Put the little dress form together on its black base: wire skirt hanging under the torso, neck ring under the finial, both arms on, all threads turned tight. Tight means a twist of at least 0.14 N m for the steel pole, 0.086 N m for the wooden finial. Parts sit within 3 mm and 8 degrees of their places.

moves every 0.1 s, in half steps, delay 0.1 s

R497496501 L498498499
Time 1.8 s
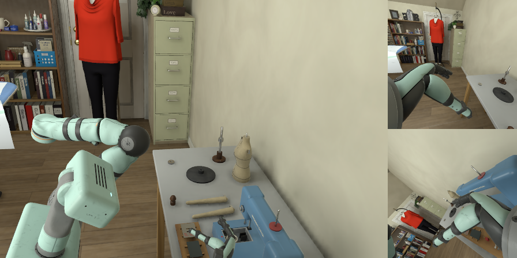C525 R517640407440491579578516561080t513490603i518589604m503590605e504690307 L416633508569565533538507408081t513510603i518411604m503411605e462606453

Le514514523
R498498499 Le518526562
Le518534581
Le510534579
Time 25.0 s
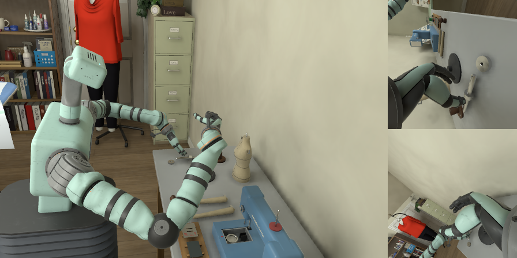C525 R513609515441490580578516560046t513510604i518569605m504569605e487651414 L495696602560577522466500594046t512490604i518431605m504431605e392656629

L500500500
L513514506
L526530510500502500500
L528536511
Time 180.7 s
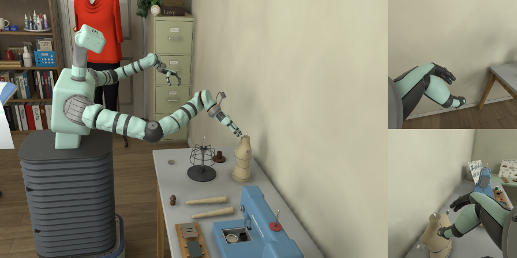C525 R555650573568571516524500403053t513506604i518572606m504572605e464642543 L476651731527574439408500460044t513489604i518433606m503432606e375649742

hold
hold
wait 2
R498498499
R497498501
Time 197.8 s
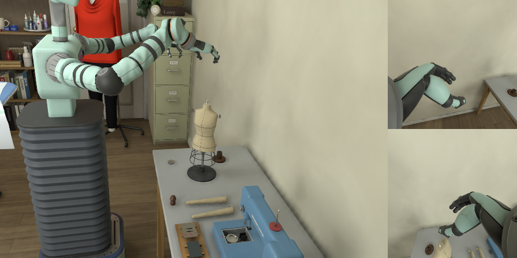C525 R516569565522572566596498471046t513510605i518569605m503569605e435577501 L476606731527574439408501460044t513489604i518433606m503432606e373599738

R498478499e498470499 L498478499499500502500e503470497
Re498486499
hold
hold
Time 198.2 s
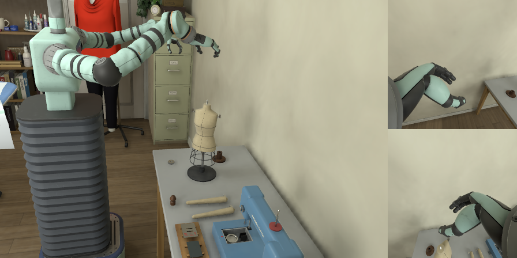C525 R516565565522572566596498471046t513510605i518569605m503569605e434570501 L476602731526574439408500460044t513489604i518433606m503432606e373592738

hold
hold
hold
B500496500
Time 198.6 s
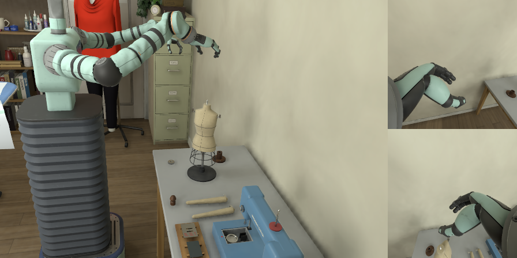C525 R517565565522572566596498471046t513510605i518569605m503569605e434571501 L476602731526574439408500460044t513489604i518433606m503432606e373592738

B500485500
B500472500
R502500480 B500460500
B500451499
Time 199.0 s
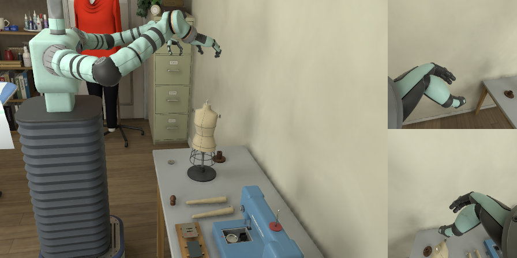C525 R519564557522572565596497471046t513510605i518569605m503569605e436571490 L478603723527574438408499460044t513489604i518433606m503432606e376592727

B500443499
B499439499
B499438500
B500440500
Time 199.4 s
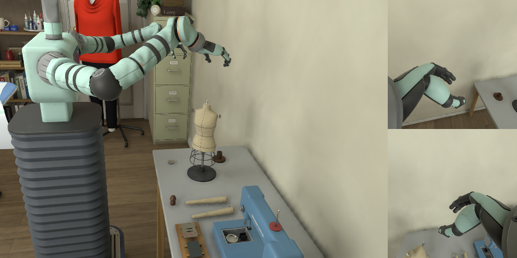C525 R524565531522572566595498470046t513510605i518569605m503569605e440571471 L484602697526575439408500460044t513489604i518433606m503432606e380592708

B500445499
B499453499
B500463500
B500475500
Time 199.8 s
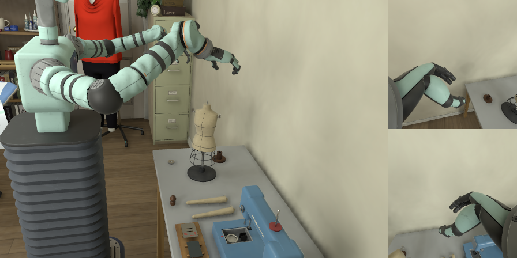C525 R529565508522572566595498470046t513510605i518569605m503569605e446571448 L490602675526575439408500460044t513489604i518433606m503432606e386592685

B500488500
hold
hold
hold
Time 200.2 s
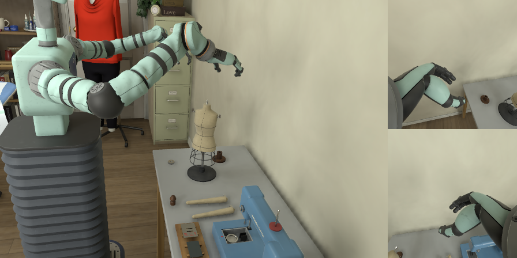C525 R530565506522572566595498470046t513510605i518569605m503569605e448570441 L490602672526574439408500460044t513489604i518433606m503432606e387592678

hold
L500492487
hold
hold
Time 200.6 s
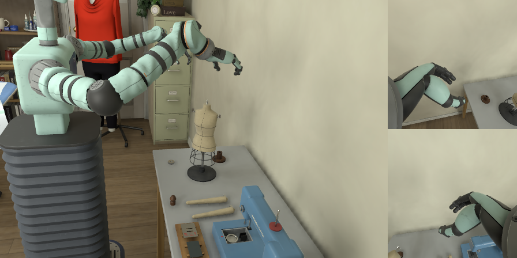C525 R530565505522572566595498470046t513510605i518569605m503569605e447570441 L490602671526574439408500460044t513489604i518433606m503432606e387592678

hold
hold
R489520507496494499500 L494520486504506499500
R482546505490486497500 L493542462511514499500
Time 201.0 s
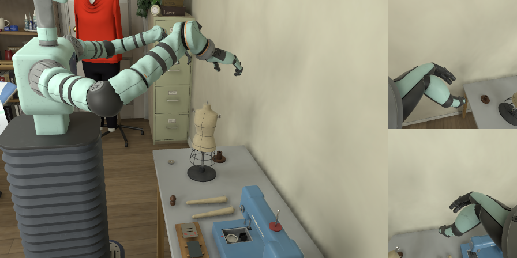C525 R530565505522572566596498471046t513510605i518569605m503569605e447570441 L490602671526575439408500461044t513489604i518433606m503432606e387592678

R477566501487480496500 L493556443515518499500
R472582502485476495500 L490568432518522497500
R469590505485472495500 L490576427520524498500
R467592506483472495500 L490580427520526498500
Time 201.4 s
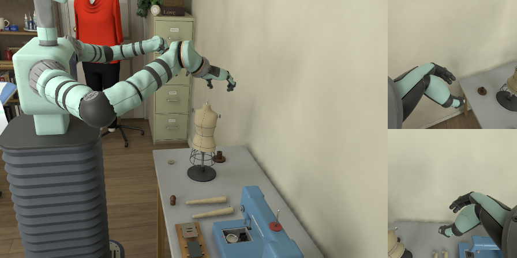C525 R524585507513579560599491490046t513510605i518569605m503569605e442579436 L488619657517583446403505477044t513489604i518433606m503432606e386601677

R466594508483472495500 L489582429520526498500
R467594510483472495500 L489582429519524500500
R467594510483472495500 L489580429519524500500
R468594509483472495500 L489582429521526498500
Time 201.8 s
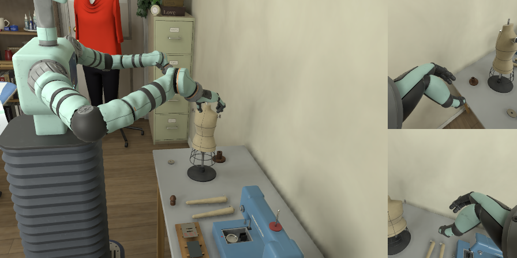C525 R517603508507585552599487509046t513510605i518569605m503569605e439585433 L487636643510589455400508494044t513489604i518433606m503432606e387608674

R468594509482472496500 L490582427520526498500
R466592508482472496500 L488582427520524498500
R466592508483472495500 L488580427520524498500
R465594510483472495500 L490580427520526498500
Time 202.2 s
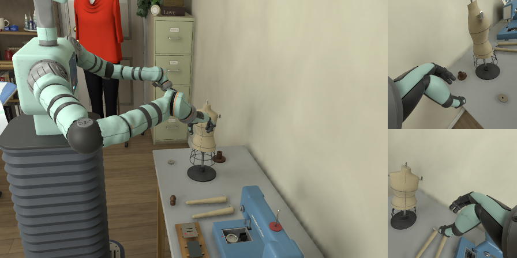C525 R510625510500591541594486532046t513510605i518569605m503569605e436593432 L484655628504595469401509515044t513489604i518433606m503432606e389617668

R467594510483472495500 L489582429521526498500
R467594510483472495500 L487582429521524498500
R465594510481472494500 L488580427520524498500
R466594508481474494500 L489578429520524498500
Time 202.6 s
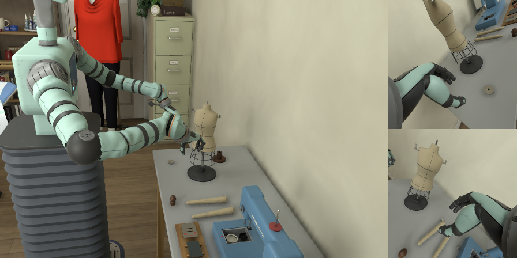C525 R503647511497596528584487553046t513510605i518569605m503569605e434602434 L482674612500599484406506535044t513489604i518433606m503432606e393626659

R466594508483474495500 L490574434520522498500
R465592510483472495500 L490566440516520497500
R465594510481472494500 L489550455513516498500
R467590512483474495500 L493534470509510499500
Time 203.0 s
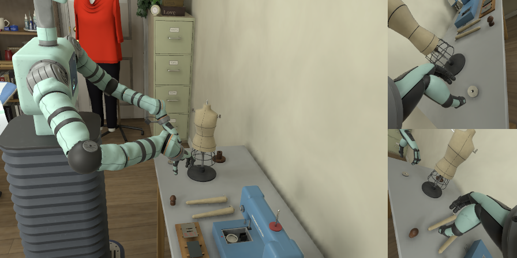C525 R496668513497599514570492571046t513510605i518569605m503569605e433611437 L481690599500600497414501550044t513489604i518433606m503432606e398633648

R469582511485476495500 L496516486504506499500
R472572510487478496500 L497502497
R479554508489484496500
R484538505490488497500
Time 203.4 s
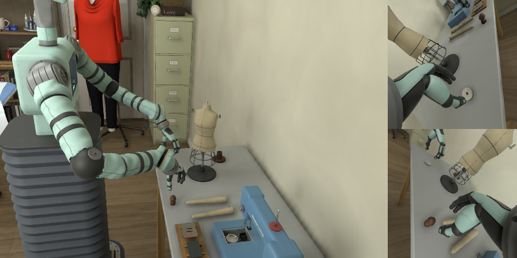C525 R490687514499600503556498583046t513510605i518569605m503569605e432619442 L480694596500600500416500554044t513489604i518433606m503432606e399635645

R491520503
hold
L498498499
hold
hold
